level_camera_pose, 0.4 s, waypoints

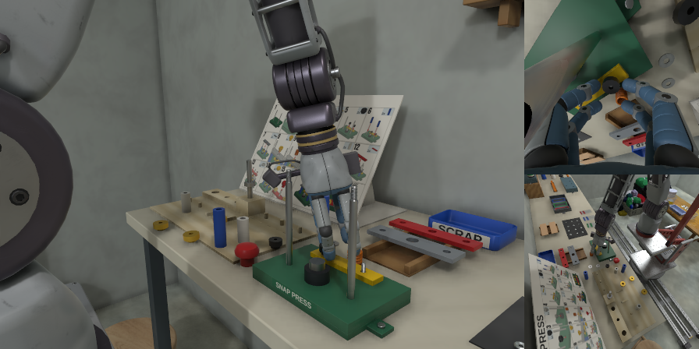R 112 234 539, 20 98 -2, 3 2 100, 30, tips 18 -23 146, 18 23 146, -18 23 147, -18 -23 147. Camera 1104, -1 22 97, 100 2 0
R528559385520598498503502600030t500500500i500500500m500500500r500500500

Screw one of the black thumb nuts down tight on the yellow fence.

R528559385520598498503502600015t500506500i500490500m500495500r500505500
